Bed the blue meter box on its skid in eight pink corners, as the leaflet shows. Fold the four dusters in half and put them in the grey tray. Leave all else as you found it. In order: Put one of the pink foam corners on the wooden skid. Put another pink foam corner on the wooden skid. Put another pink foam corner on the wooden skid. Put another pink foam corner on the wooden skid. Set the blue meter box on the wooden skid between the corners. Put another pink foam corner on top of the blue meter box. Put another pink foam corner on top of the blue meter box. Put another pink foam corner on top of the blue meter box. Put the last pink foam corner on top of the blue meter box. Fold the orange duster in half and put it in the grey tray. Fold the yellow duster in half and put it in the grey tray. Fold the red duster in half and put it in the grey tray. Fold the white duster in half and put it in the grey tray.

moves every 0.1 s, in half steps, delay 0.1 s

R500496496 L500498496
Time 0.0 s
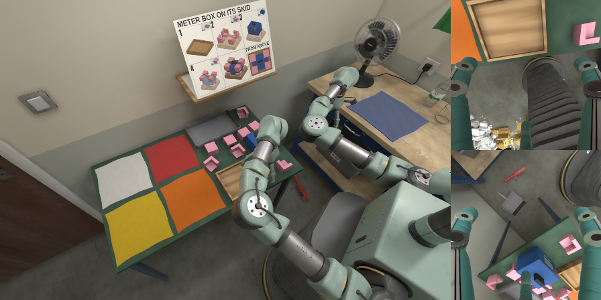C554 R626689444500600500437500422142t500418647i571541647m429541647e587650389 L540686369500600500563500578142t500582647i571459647m429459647e520632301

B502501498
B509504491
B519508482
L496500500 B528512473
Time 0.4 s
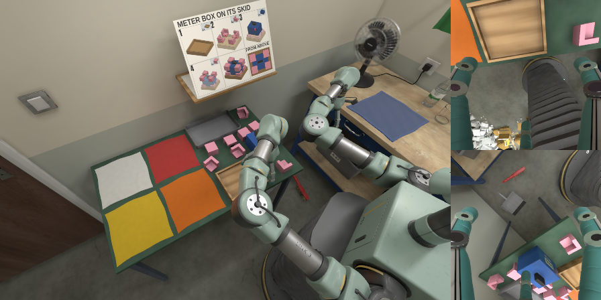C554 R627689444500600500435500424142t500418647i571541647m429541647e585650391 L539685371499600500565500576142t500582647i571459647m429459647e516632305

R492500503 B536515466
B542517460
B547518455
B550519452
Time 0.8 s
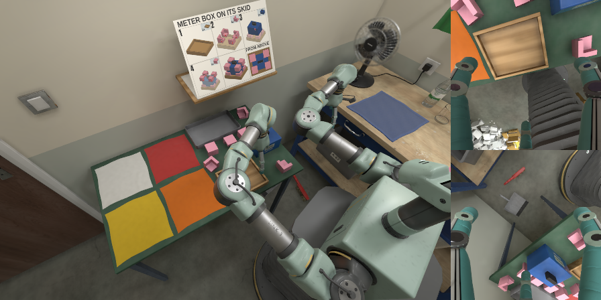C554 R626689450500600500427500431142t500418647i571541647m429541647e580650401 L531686387500600500573500569142t500582647i571459647m429459647e502633324

B551520451
B549520453
B547518455
B542516459
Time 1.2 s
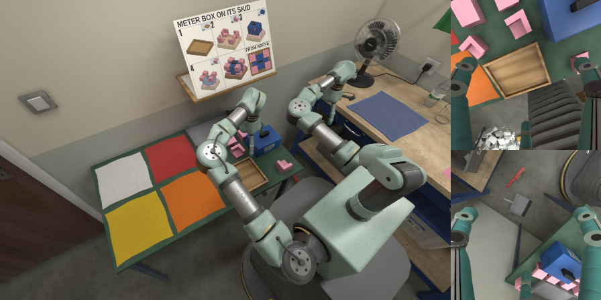C554 R628689457500600500418500442142t500418647i571541647m429541647e576650415 L525686408500600500582500558142t500582647i571459647m429459647e488632348

B536514465
B528512473
B520509481
B510505490
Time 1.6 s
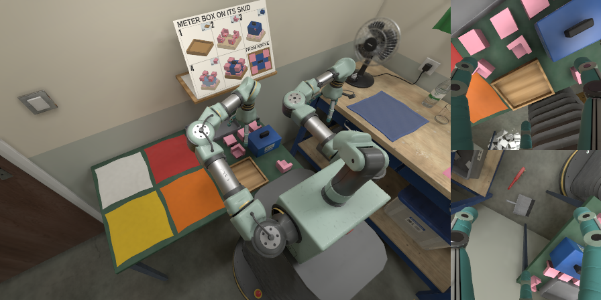C554 R630689461500600500414500449142t500418647i571541647m429541647e574649423 L523686421500600500586500551142t500582647i571459647m429459647e481632364

hold
hold
hold
hold
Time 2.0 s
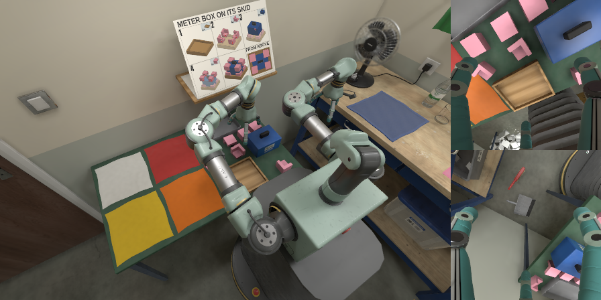C554 R631689460500600500413500450142t500418647i571541647m429541647e574649423 L524685420500600500586500550142t500582647i571459647m429459647e480632365

hold
hold
hold
hold
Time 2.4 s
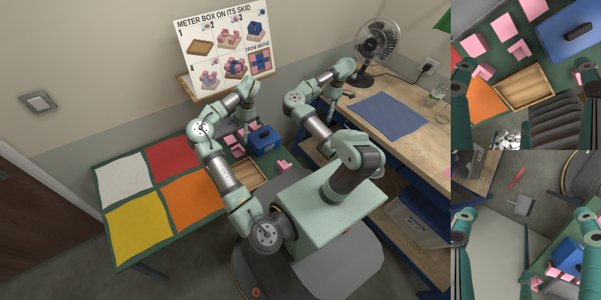C554 R630689461500600500414500450142t500418647i571541647m429541647e574650424 L523686421500600500586500550142t500582647i571459647m429459647e480632365

L500498496t500499500i499501500m501501500
L494502495500504500500t500491500i492505500m508505500
L487506494500508500500t500488500i490506500m510506500
L479510492500516500500t500489500i490505500m510505500
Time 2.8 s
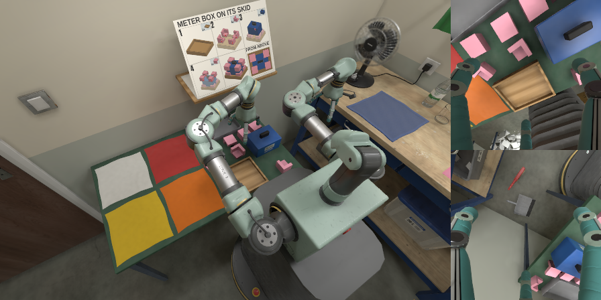C554 R630689461500600500413500450142t500418647i571541647m429541647e574650424 L522686421500600500587500548131t500574647i564463647m436463647e480633365

L474514490500520500500t500492500i491505500m510505500
L468518489500524500500t500494500i490505500m510505500
L464522487500528500500t500495500i490506500m509506500
L464524487500530500500t500495500i491506500m509506500
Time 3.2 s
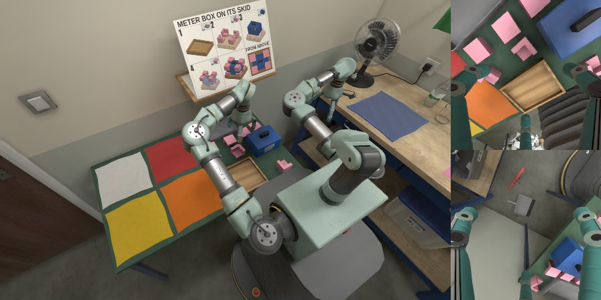C554 R630689461500600500413500450142t500418647i571541647m429541647e574650424 L517690419500600500594500535108t500565647i552470647m448469647e476634363

L462524486500530500500t500493500i490506500m510506500
L462524486500528500500t500492500i490506500m510506500
L462522486500528500500t500492500i490506500m510506500
L464522487500530500500t500492500i490506500m510506500
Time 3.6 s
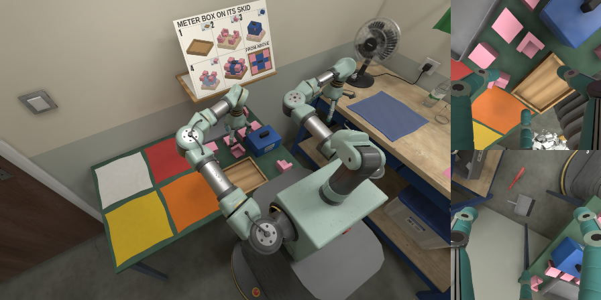C554 R630689461500600500413500450142t500418647i571541647m429541647e574650424 L511695418500600500598500518084t500556647i541477647m459477647e471636359

L464522487500530500500t500492500i489506500m511506500
L463524489501530498500t500492500i490505500m510505500
L461524488500528500500t500489500i495503500m505503500
L461522488500530500500t500488500i497502500m503502500
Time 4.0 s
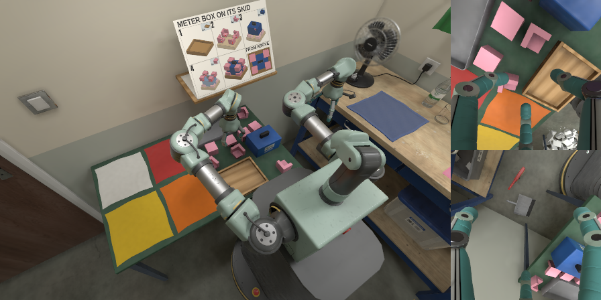C554 R630689460500600500413500450142t500418647i571541647m429541647e574650424 L504699416500600500600500499060t500545647i530483647m470483647e466638356

L462522486502530501500t500488500
L464522487500530500500t500493498i489507496m511507496
L464524487500528500500t500497500i499500500m501500500
L464522487500528500500t500498500
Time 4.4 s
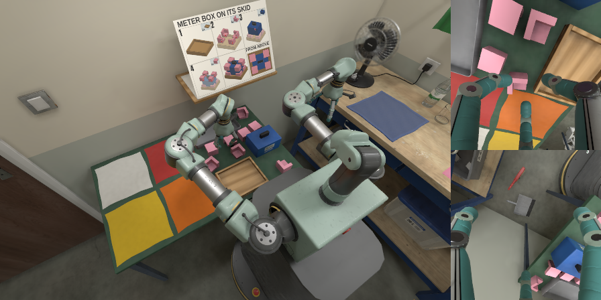C554 R630689460500600500413500450142t500418647i571541647m429541647e574650424 L497704414500600500598500480043t500534646i524486645m476486645e462640353

L464524487500528500500
L464522487500530500500t500499500
L464522487500530500500
L463522489502530501500
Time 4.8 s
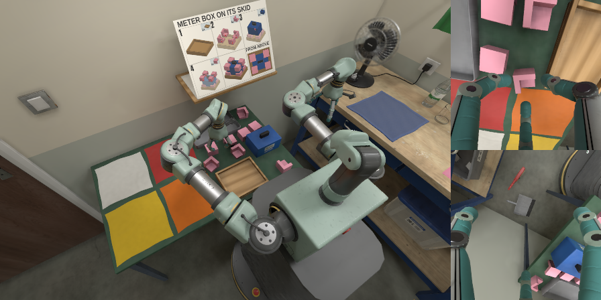C554 R630689460500600500413500450142t500418647i571541647m429541647e574650424 L490708412500600500593500462049t500533647i528484647m472483647e459642349

L464524487500528500500
L463524489500528500500
L464522487500530500500
L464522487500530500500
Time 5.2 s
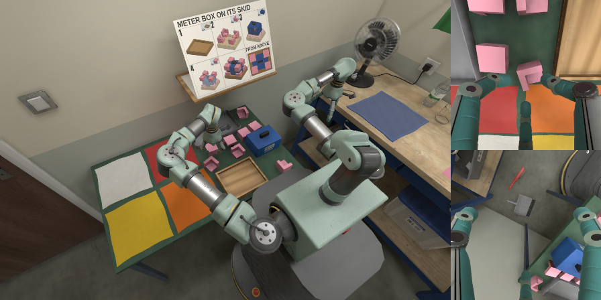C554 R630689460500600500413500450142t500418647i571541647m429541647e574650424 L484713410500600500584500446049t500533647i528483647m472483647e456644346

L466520488500528500500
L471518490500522500500
L476514490502518501500
L481512493502514501500
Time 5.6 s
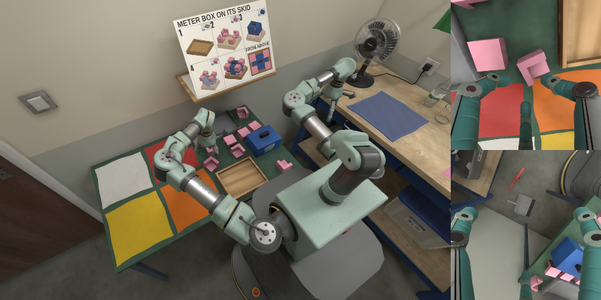C554 R630689460500600500413500450142t500418647i571541647m429541647e574650424 L478717409500600500575500434049t500533647i528483647m472483647e454646343

L487506494500512500500
L493502496
R501498498
hold
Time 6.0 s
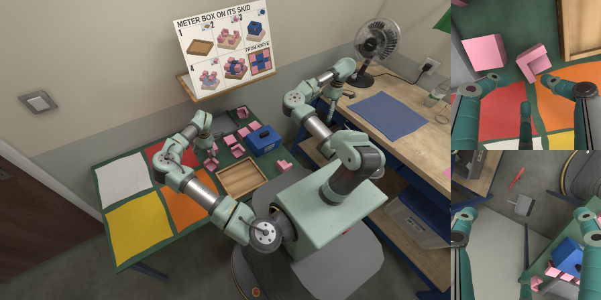C554 R630689460500600500413500450142t500418647i571541647m429541647e574650424 L476718408500600500571500430049t500533647i528483647m472483647e453646343

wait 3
L502496496
L503494495
hold
L502496496
hold
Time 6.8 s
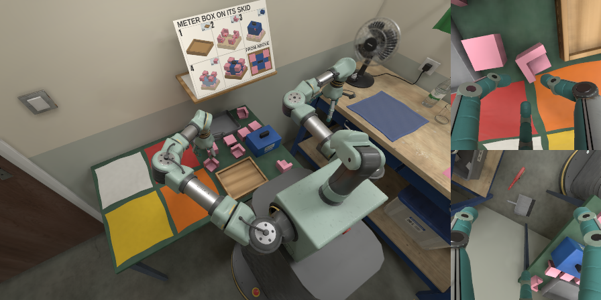C554 R630689460500600500413500450142t500418647i571541647m429541647e574650424 L476718408500600500572500430049t500533647i528483647m472483647e453646342

hold
L501508498
L501518498
L501532498
L501542498
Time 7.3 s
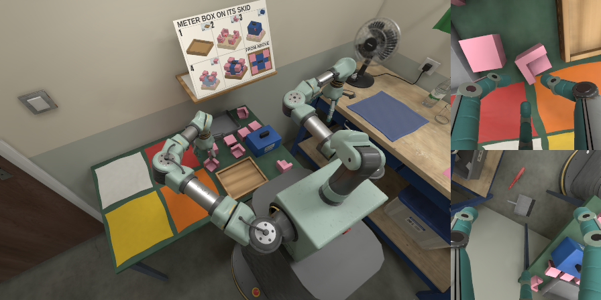C554 R630689460500600500413500450142t500418647i571541647m429541647e574650424 L476721408500600500571500430049t500533647i528483647m472483647e453648343

L501550498
L499552497
L499548497
L499540497
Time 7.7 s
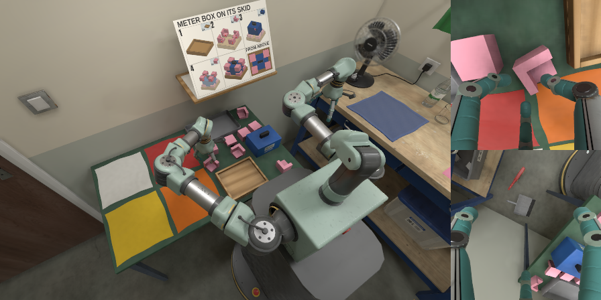C554 R630689461500600500413500450142t500418647i571541647m429541647e574650424 L476730408500600500572500430049t500533647i528483647m472483647e453654343

L501530498
L501520498
L501512498
Le500516500
